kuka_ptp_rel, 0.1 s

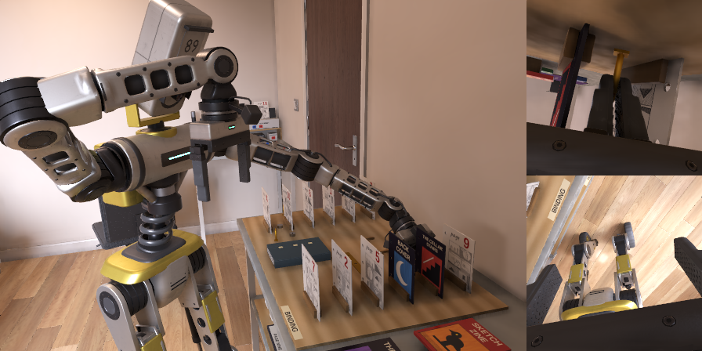R joints 131 39 -101 104 -56 98 -116, 375 -148 399, 0 0 -100, 0 -100 0, 110. L joints 63 40 -91 32 -17 35 -89, 665 370 47, 71 -42 -56, 51 86 0, 5. Torso joints 467. Base. Camera 808 -672 604, -53 80 -27, 84 54 -5

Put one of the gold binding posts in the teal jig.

L: PTP_REL {A1 0.95, A2 3.02, A3 -0.90, A4 4.68, A5 -0.77, A6 -1.46, A7 1.55}
L: GRIP(0.3)
